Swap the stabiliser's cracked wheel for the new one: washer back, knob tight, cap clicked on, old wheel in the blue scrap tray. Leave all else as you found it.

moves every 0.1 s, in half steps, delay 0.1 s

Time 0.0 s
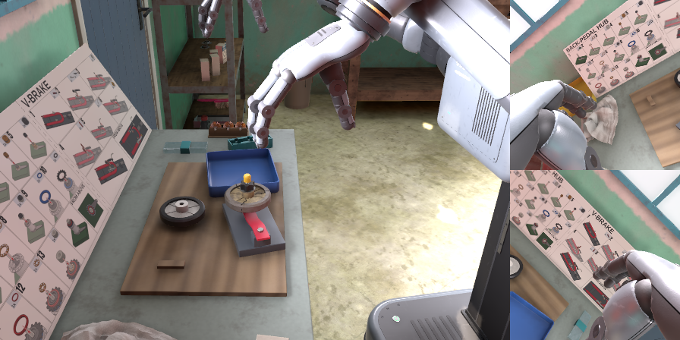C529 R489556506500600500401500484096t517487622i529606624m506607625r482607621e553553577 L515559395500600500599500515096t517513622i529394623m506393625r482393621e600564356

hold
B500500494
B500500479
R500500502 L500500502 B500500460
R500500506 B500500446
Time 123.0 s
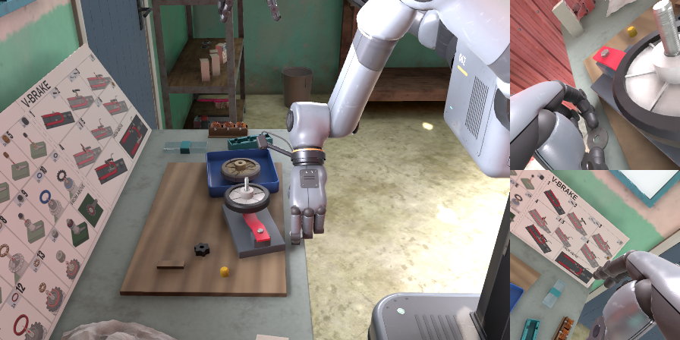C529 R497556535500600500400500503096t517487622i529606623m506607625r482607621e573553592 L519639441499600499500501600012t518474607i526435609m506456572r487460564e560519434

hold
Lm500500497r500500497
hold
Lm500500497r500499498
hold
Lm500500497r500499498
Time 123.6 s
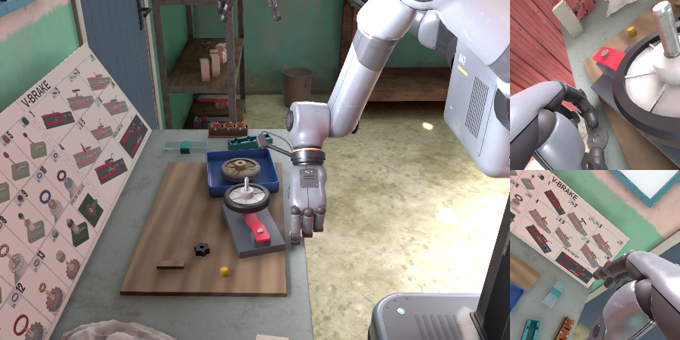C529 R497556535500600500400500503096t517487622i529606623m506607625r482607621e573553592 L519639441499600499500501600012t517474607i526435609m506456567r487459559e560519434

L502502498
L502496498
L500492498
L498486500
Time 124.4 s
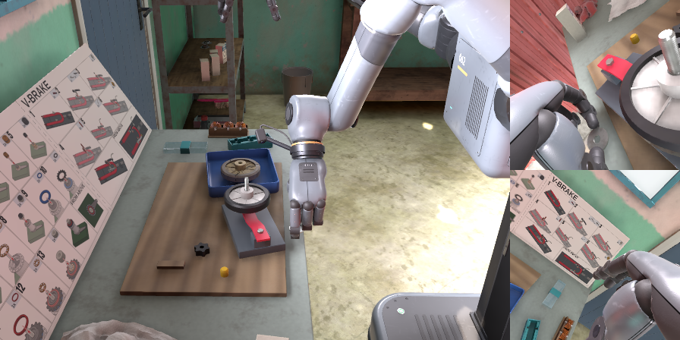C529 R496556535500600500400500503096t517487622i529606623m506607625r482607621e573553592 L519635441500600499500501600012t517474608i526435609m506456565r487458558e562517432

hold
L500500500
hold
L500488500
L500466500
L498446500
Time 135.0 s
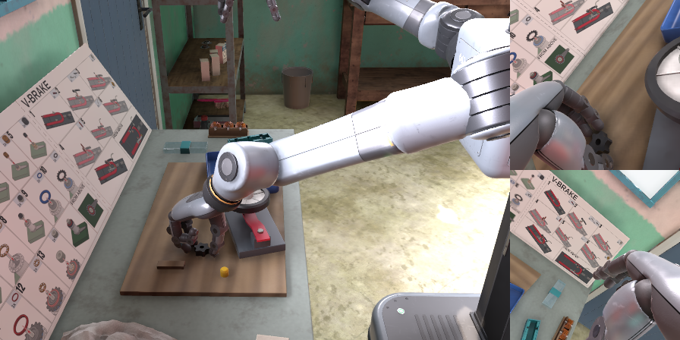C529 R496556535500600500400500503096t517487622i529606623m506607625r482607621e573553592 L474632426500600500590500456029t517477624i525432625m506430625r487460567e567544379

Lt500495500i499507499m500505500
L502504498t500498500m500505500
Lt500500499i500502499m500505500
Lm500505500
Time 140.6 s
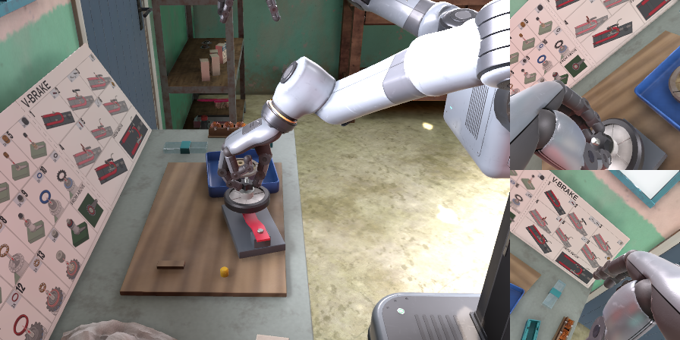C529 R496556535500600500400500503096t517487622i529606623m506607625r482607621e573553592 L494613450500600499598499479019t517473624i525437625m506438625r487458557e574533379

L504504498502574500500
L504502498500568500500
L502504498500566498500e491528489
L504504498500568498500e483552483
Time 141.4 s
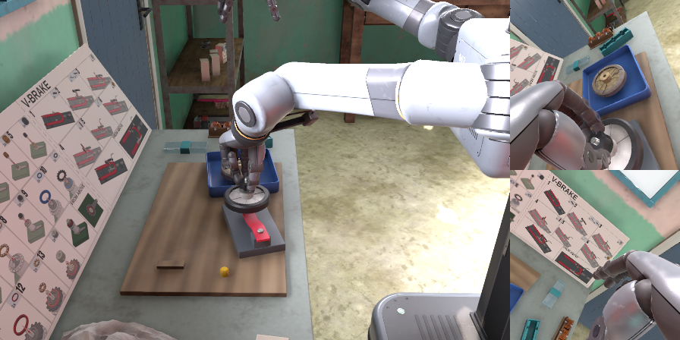C529 R496556535500600500400500503096t517487622i529606623m506607625r482607621e573553592 L495613450499600499524499403019t516472624i525436625m506437625r487458557e567549376

L504504496500606498500
L504504496500608498500e430534568
L504504496498608498500
L504504496498606498500e439522585
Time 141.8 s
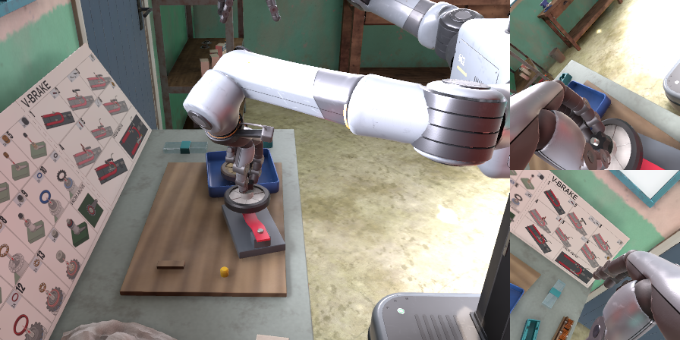C529 R496556535500600500400500503096t517487622i529606623m506607625r482607621e573553592 L495613450499600501457500410019t516473624i525437625m506437625r487458557e557555385

L504504496498606498500e451506587
L502504494498606498500
L502504496496606500500e472506571
L502504496496606500500e482480565
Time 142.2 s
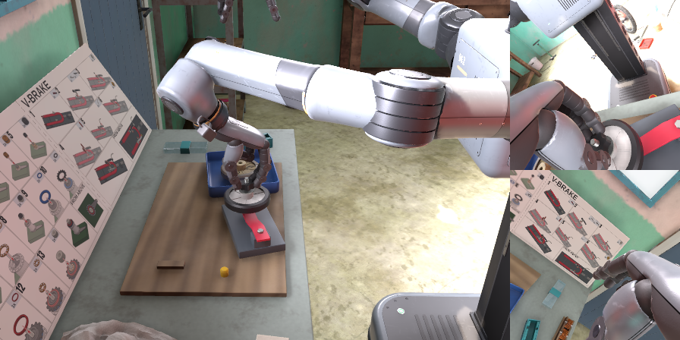C529 R496556535500600500400500503096t517487622i529606623m506607625r482607621e573553592 L495613450499600502403500476019t516474624i525438624m506438624r487458557e546558406

L500502496496608500500e493454560
L500502496498606500500e500452540
L500502498498604500500
L500502498498578500500e504482502
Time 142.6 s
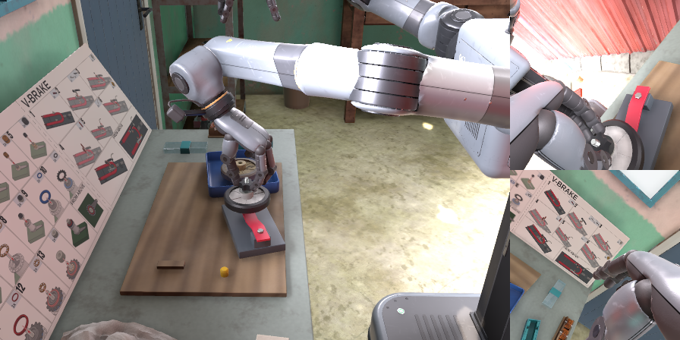C529 R496556535500600500400500503096t517487622i529606623m506607625r482607621e573553592 L495613450499600501415499552019t517475624i525438624m506439624r487458557e545550414

L500502498498538500500
hold
hold
R500500500 L500500500500500500500
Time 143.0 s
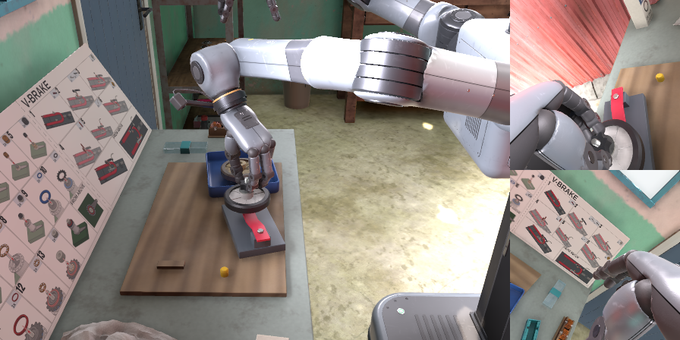C529 R496556535500600500400500503096t517487622i529606623m506607625r482607621e573553592 L495613450500600501431499573019t517475624i525438624m506439624r487458557e546549414

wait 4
L500500500t501485496i500507498m500504498r500499500
hold
hold
hold
L502502498498490500500t500491498i500505499m500503499
L502504498498484500500t500498500i500501500m500501500
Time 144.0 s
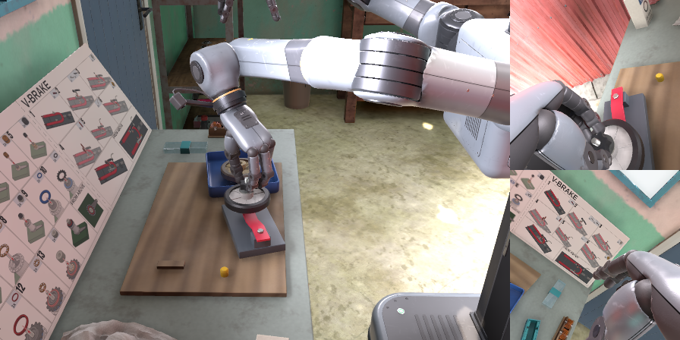C529 R496556535500600500400500503096t517487622i529606623m506607625r482607621e573553592 L495613450500600501431499572019t517474624i525437625m506439624r486457557e545549415

L500504500500486500500t500501500i500499500m500499500
L500504500500488500500i500498500m500498500
L500506500500464500500t501501500i500498500m500498500
L500506500500434500500t501502500i500497500m500497500e496510504
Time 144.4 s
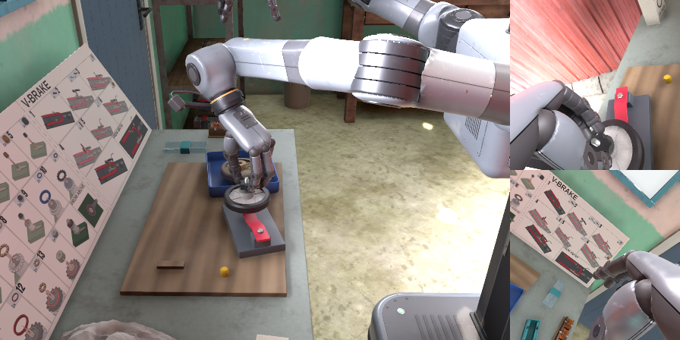C529 R497556535500600500400500503096t517487622i529606623m506607625r482607621e573553592 L495613450500600500422500563023t516476624i525436625m506437624r486457557e545550415

L500504498500412500500t501506500i501492500m500492500r500501502
L500500498500400500500t500505500i501493500r500502506e503504482
L500500498502394500500t500501500m500494500r500503507
L500498498502394500500r500502506e519490445
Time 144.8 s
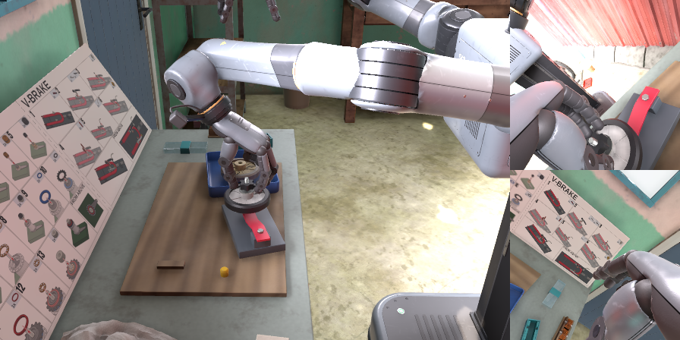C529 R496556535500600500400500503096t517487622i529606623m506607625r482607621e573553592 L495614450499600500400499500035t517481624i526429625m506430624r487459560e545551411

L502498498502392500500t500498500r500500504
L502498500500392500500r500500503
L502500500500394500500e547504404
L500498500502392502500
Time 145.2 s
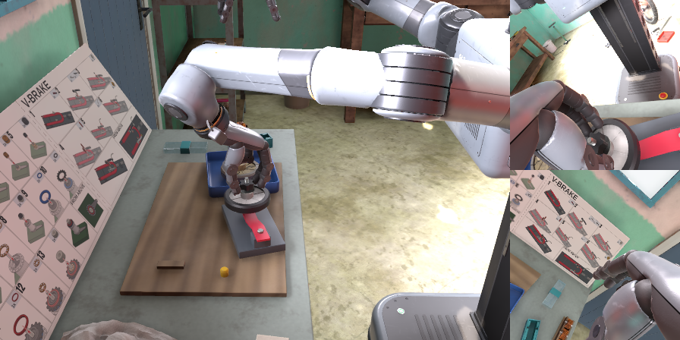C529 R496556535500600500400500503096t517487622i529606623m506607625r482607621e573553592 L495614450500600499430499428035t517479624i526428625m506428624r487460566e553550394

L500498498502392502500
L502498500502394502500e570460436
L502498502500396502500
L500498500500402502500
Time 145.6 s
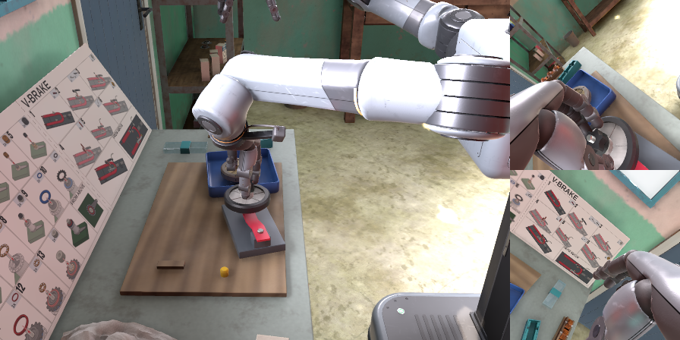C529 R496556535500600500400500503096t517487622i529606623m506607625r482607621e573553592 L495614449501600499503499400035t517479624i526428625m506428624r487460566e566543380

L500498500502416502500e549450485
L502498502502430504500
L502498502500440504500
L502498502500442502500
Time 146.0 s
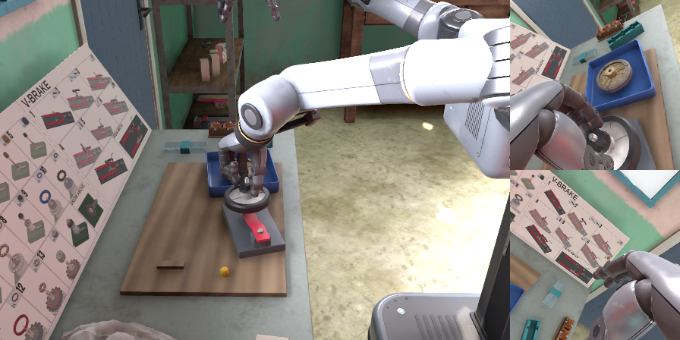C529 R496556535500600500400500503096t517487622i529606623m506607625r482607621e573553592 L495614449501600500559499420035t517479624i526428625m506428624r487460566e574533379

L502498504500444500500e512476509
L502500504500444500500e505508490
L500502500500442500500e497528482
L498500500502434502500
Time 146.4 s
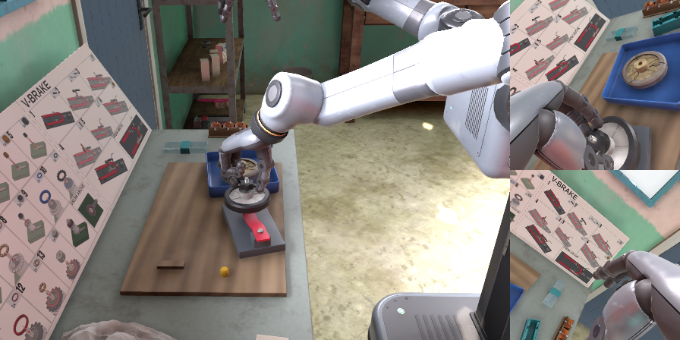C529 R497556535500600500400500503096t517487622i529606623m506607625r482607621e573553592 L495614450501600499587499451035t517479624i526428625m506428624r487460566e575532379

L498498502500414502500
L498498504500398502500
L498498502500392502500
L498500500500392500500e446480577
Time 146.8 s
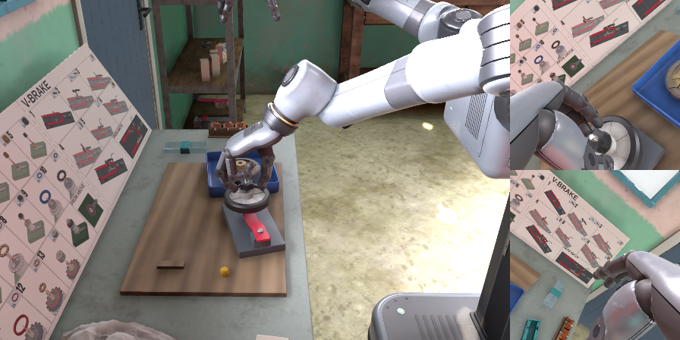C529 R497556535500600500400500503096t517487622i529606623m506607625r482607621e573553592 L495614450500600500599500515035t517479624i526428625m506428624r487460566e568532386

L498500500500392500500
L498498502498392500500e449490591
L500500500498392498500
L500500500500394498500e459504586
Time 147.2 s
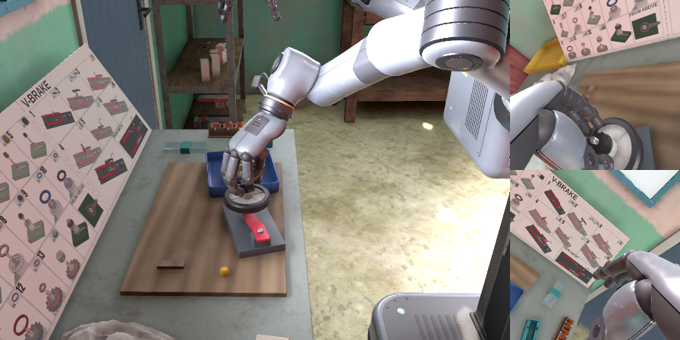C529 R496556535500600500400500503096t517487622i529606623m506607625r482607621e573553592 L494614450500600500558500582035t517479624i526428625m506428624r487460566e557530404

L502502500500392498500e465508582
L502500500500392500500
L502500500500394498500e478512577
L500500500500414498500e490498576
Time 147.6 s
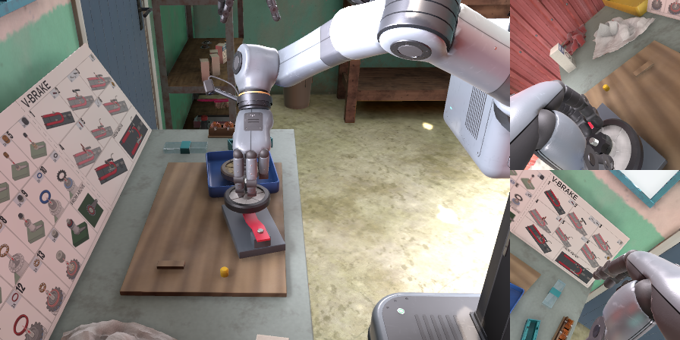C529 R496556535500600500400500503096t517487622i529606623m506607625r482607621e573553592 L494614450499600500491499600035t517479624i526428625m506428624r487460566e552532416

L500496504500454500500
hold
hold
hold
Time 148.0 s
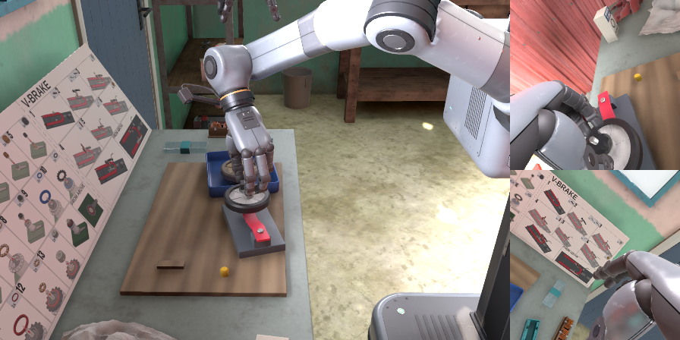C529 R496556535500600500400500503096t517487622i529606623m506607625r482607621e573553592 L494613450500600500453500588035t517479624i526428625m506428624r487460566e551532425

hold
L500500500500510500500t500497500i500503500m500502500
L500500498500516500500t500494500i499506500m500505500
L500500496500512500500
